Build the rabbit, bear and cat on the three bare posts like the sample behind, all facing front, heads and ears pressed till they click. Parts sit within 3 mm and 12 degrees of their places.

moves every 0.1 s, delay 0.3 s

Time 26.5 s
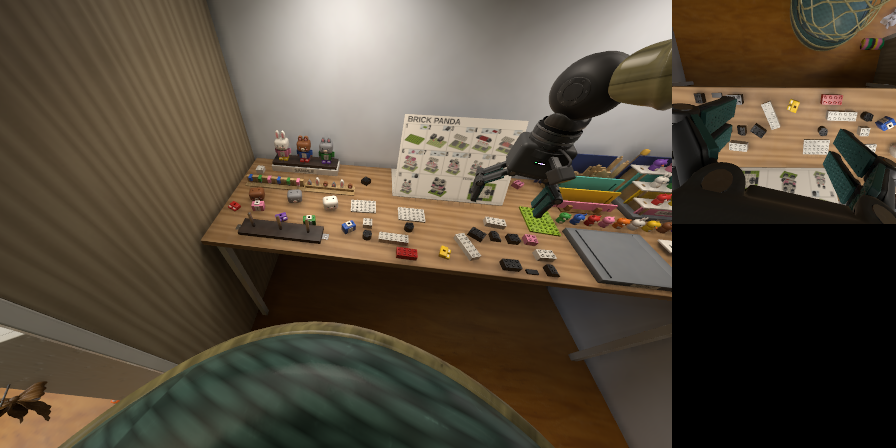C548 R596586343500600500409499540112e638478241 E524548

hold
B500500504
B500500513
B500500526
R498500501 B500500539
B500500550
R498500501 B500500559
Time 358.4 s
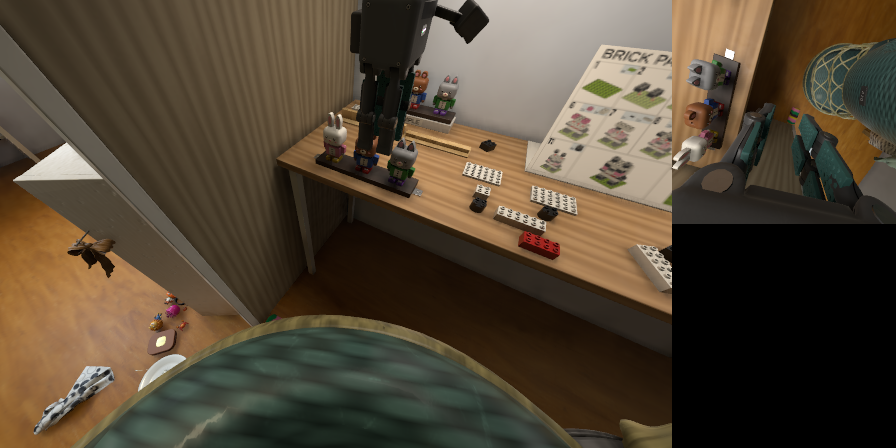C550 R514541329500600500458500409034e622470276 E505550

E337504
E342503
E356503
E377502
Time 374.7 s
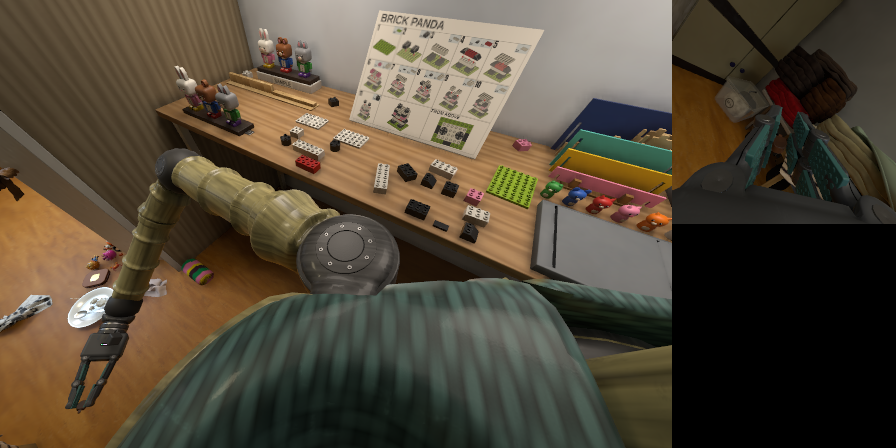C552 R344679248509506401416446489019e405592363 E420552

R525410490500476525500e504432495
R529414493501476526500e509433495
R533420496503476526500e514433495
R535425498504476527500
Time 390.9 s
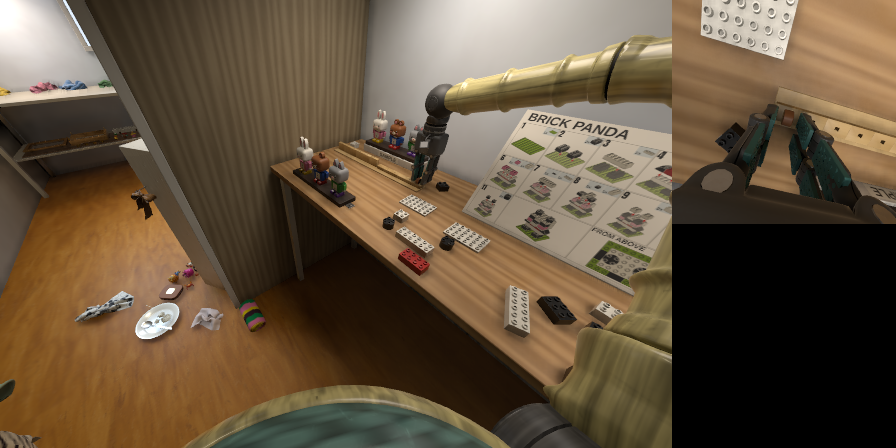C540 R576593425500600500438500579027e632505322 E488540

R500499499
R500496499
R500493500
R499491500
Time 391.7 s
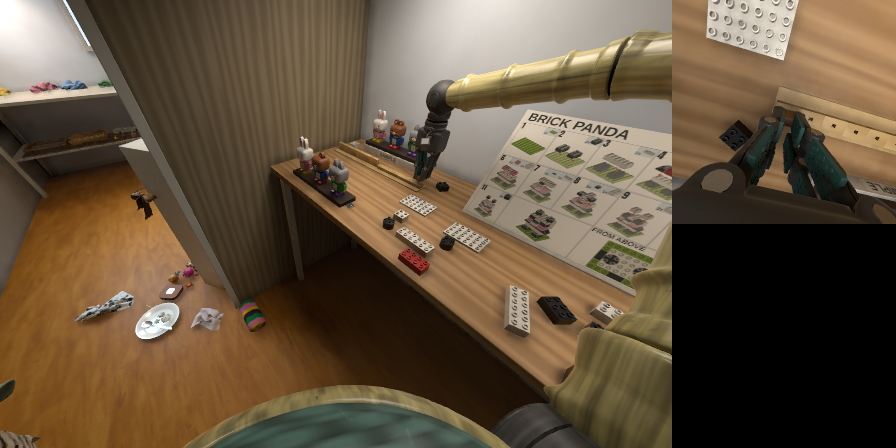C540 R577591425500600500438500579011e631505321 E488540

hold
R497492500
R491484500500499500500
R474478501500494500500e487493505
R457476503500487500500e479492511
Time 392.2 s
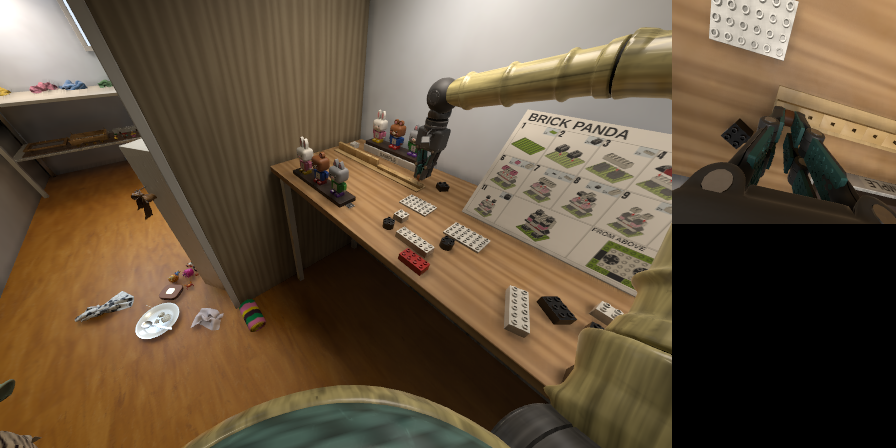C540 R577590425500600500438500579011e631504321 E488540

R445476505500477500500e473492516
R441478504500469500500e471494519
R440479504500466500500e470497520
R440481504500466501500e468498520
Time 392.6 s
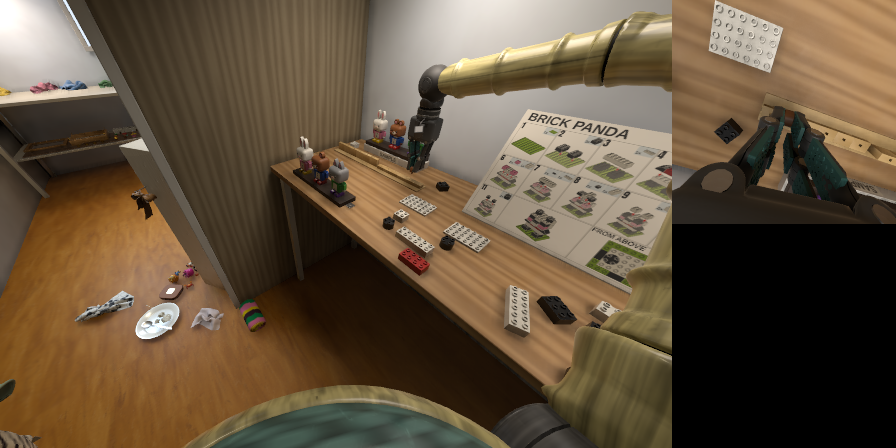C540 R566582426500600500431500572011e625501323 E488540

R440481505500466501500e467500520
R440480504500465500500e465501521
R440480505500465500500e463501520
R439481505500465501500e461502520
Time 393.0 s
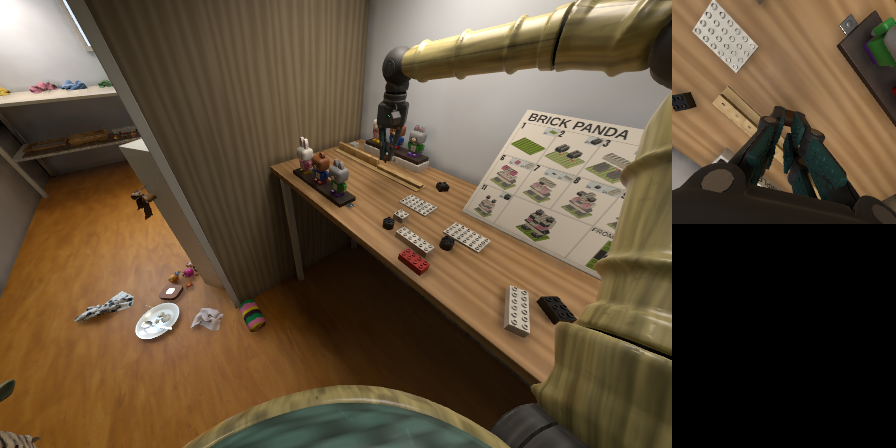C540 R540573428500600500405500531011e612499332 E488540

R439482504500465501500e459503519
R440484504500467500500e457504518
R441490504500472500500e456506517
R446498504501479500500e459507515
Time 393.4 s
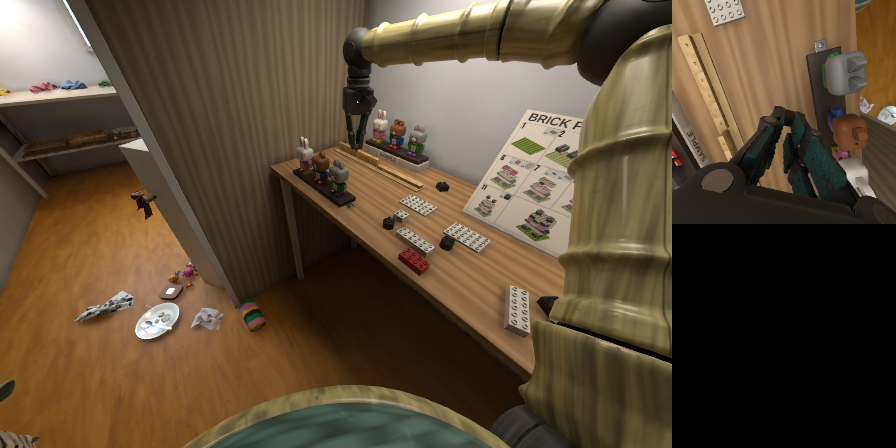C540 R514564430500600500402500479011e595499341 E488540

R464507503501488500500
R483512502
R495509501500500501500
R499504500
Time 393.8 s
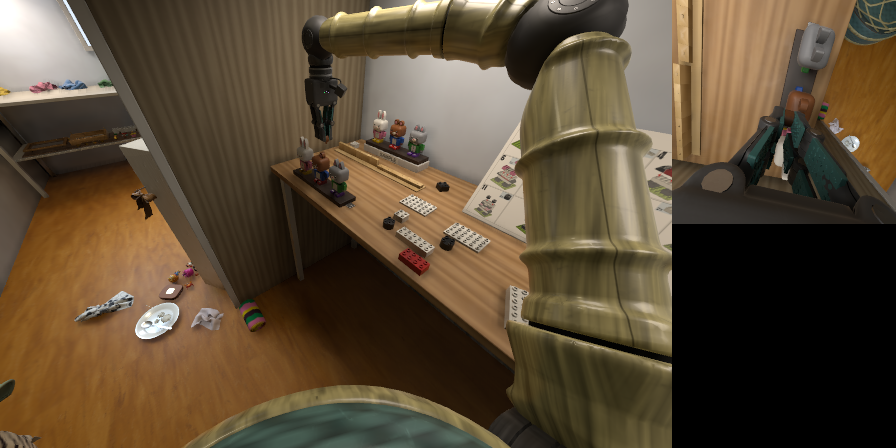C540 R489560431501600500419500441011e576502348 E488540

hold
hold
hold
hold
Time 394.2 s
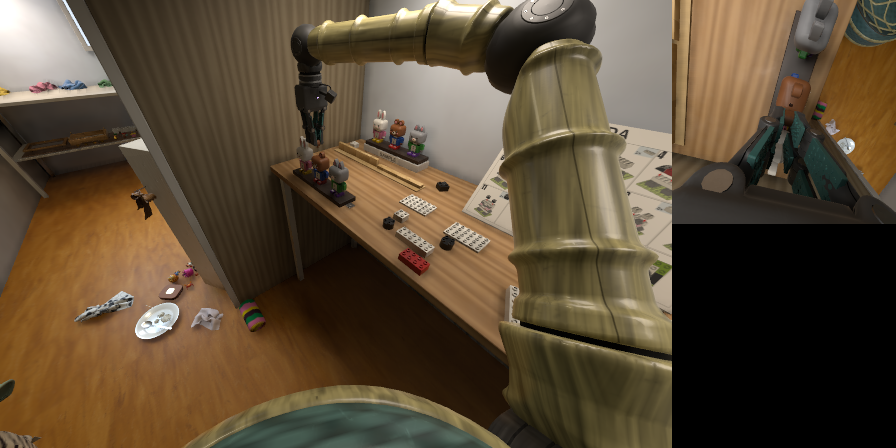C540 R484563432500600500422500438011e572503350 E488540

hold
R501500500
hold
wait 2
R500507496500500501500
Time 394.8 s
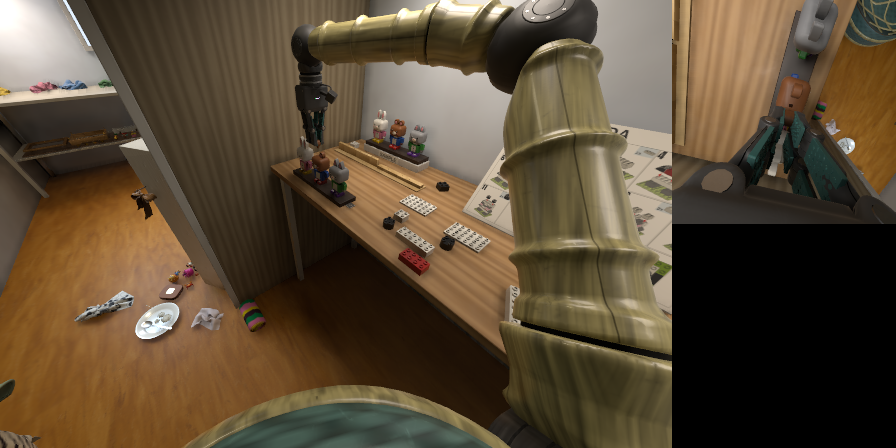C540 R485563432500600500421500438011e573503350 E488540

R500513493501500501500
R501515494
R500512497
R499512499
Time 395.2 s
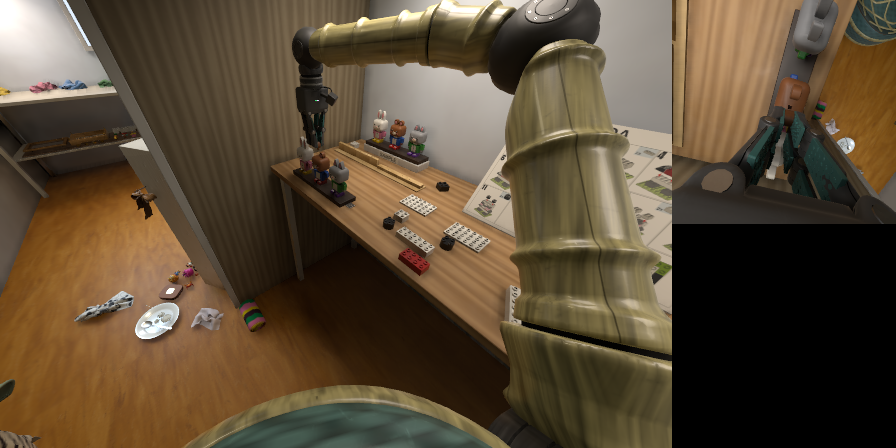C540 R485564431500600500421500438011e574503350 E488540

R500512500
R500508500
hold
R500503500e503503502
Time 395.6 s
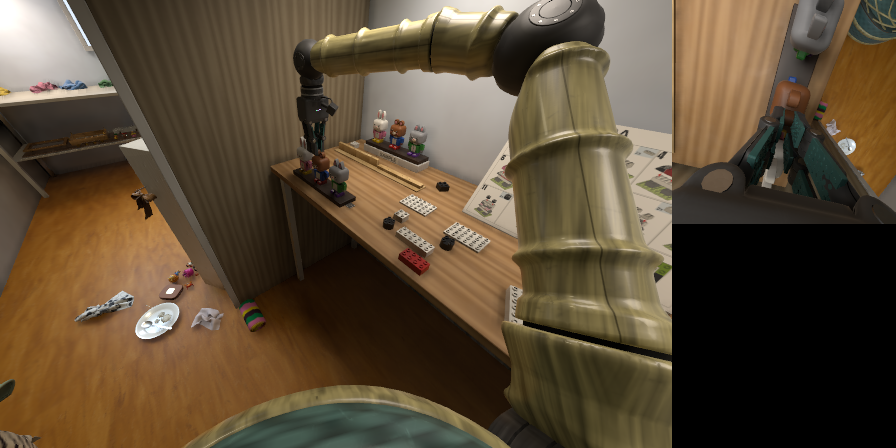C540 R485570430499600501421500438011e575504350 E488540

R500500500
R500499500
hold
hold
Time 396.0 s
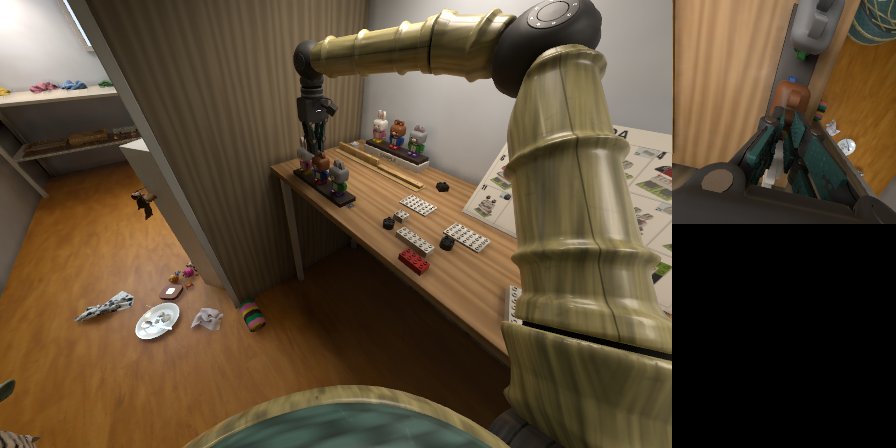C540 R485571430499600500421500438011e576505350 E488540

hold
R500498500500500500511
hold
hold
hold
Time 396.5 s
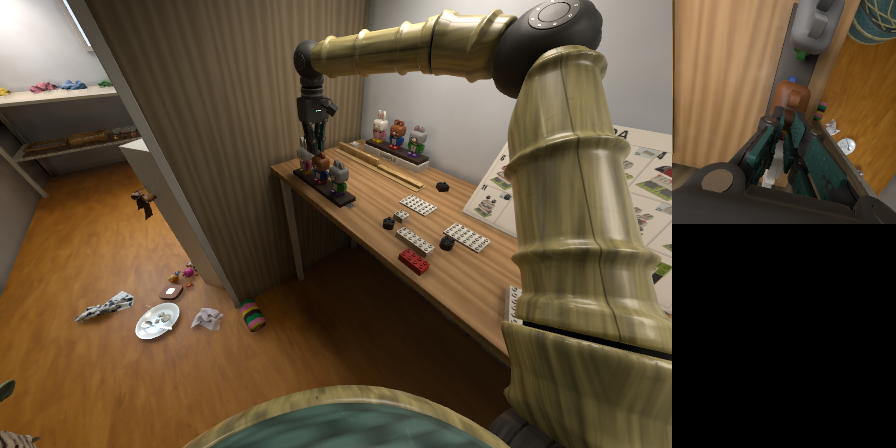C540 R485571430499600501421499438011e576505350 E488540

R500499499
R500492499
R499484498500500500534
R496474487
R492469474
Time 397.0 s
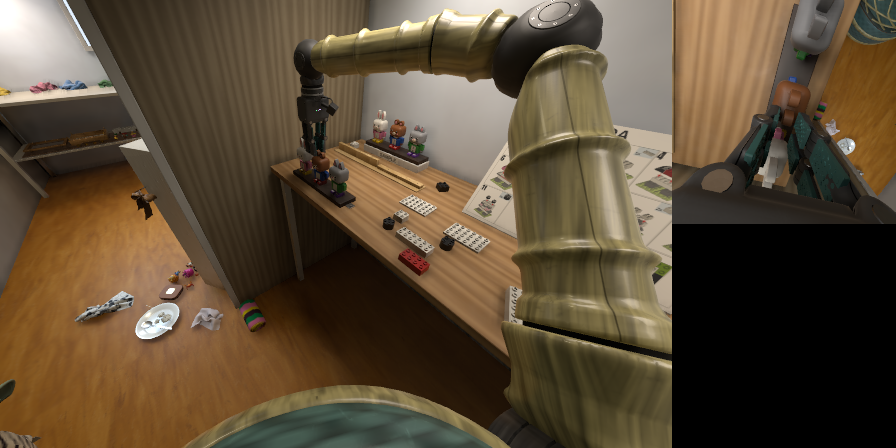C540 R485570430499600500421499438022e576505350 E488540

R488471460e507481483
R485479451e509481482
R485486447e509481481
R484487444e508480481
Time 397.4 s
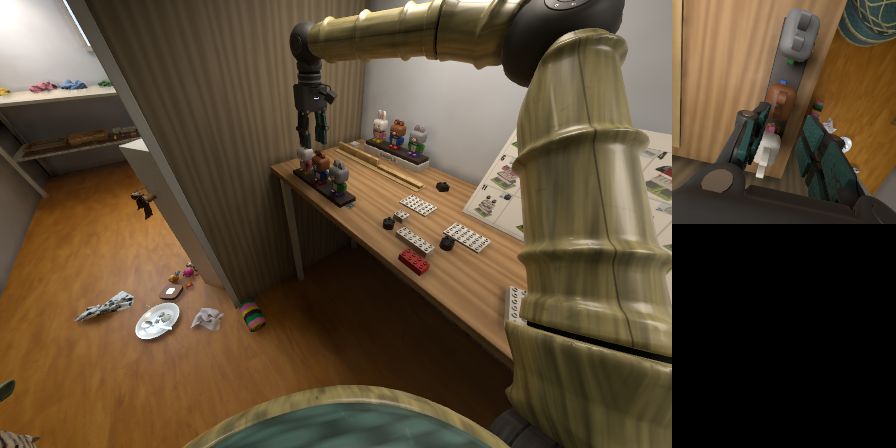C540 R484562426499600500421499438045e576499346 E488540

R483488443e506481481
R483490445e504482481
R484492447e502485483
R486494452e501487485
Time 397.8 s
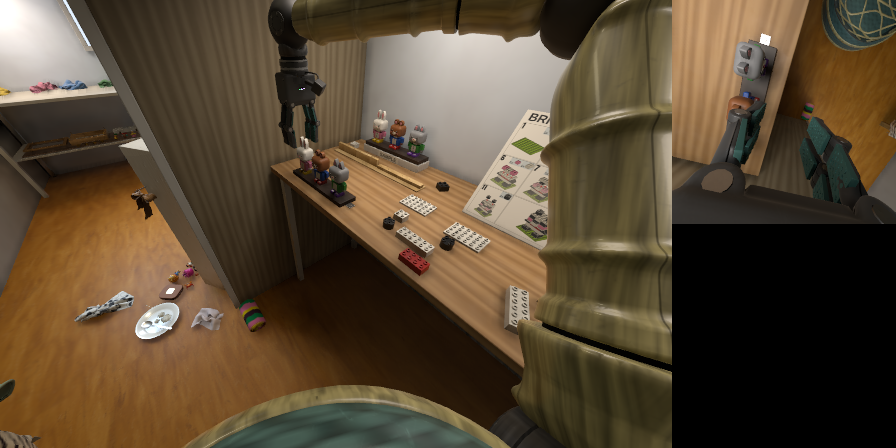C540 R477552402499600501421500438056e580490338 E488540

R490499466e500491490
R494502480e500496495
R497503491e500499499
Re501500501
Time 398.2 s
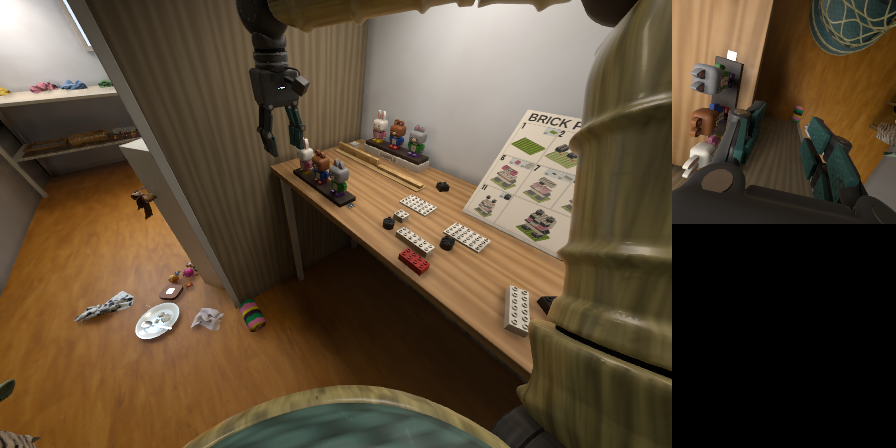C540 R470549379499600501421500438056e581483330 E488540

R500500500500500500500
hold
hold
hold
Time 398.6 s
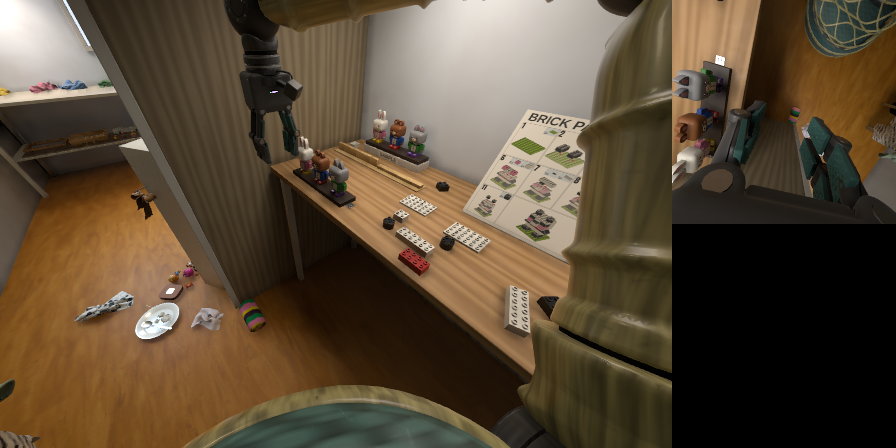C540 R469549374499600501422500438056e581482329 E488540

hold
hold
hold
hold
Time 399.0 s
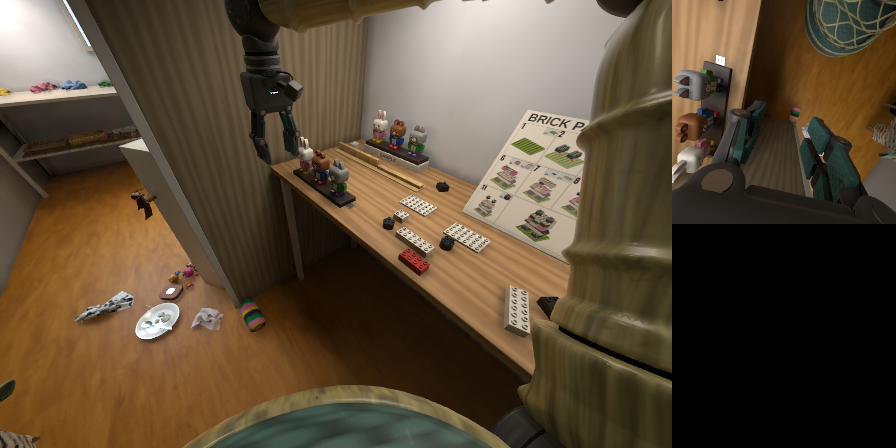C540 R469550374499600501421500438056e581482329 E488540

hold
hold
hold
hold
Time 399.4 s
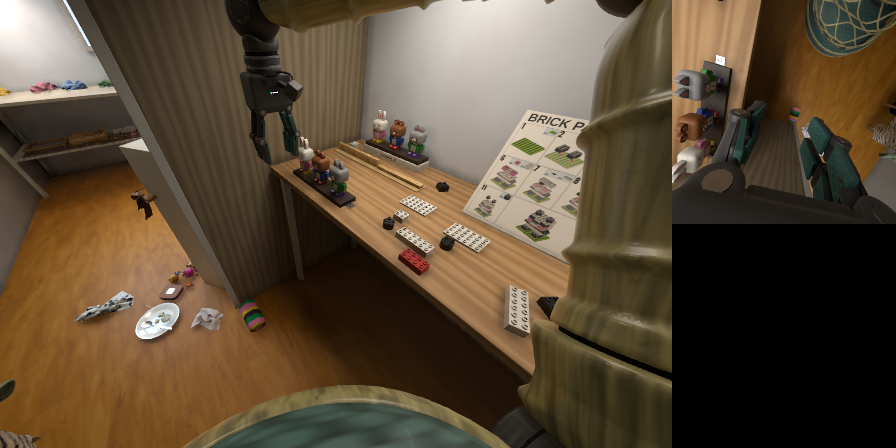C540 R469550374499600501421500438056e581482329 E488540

done
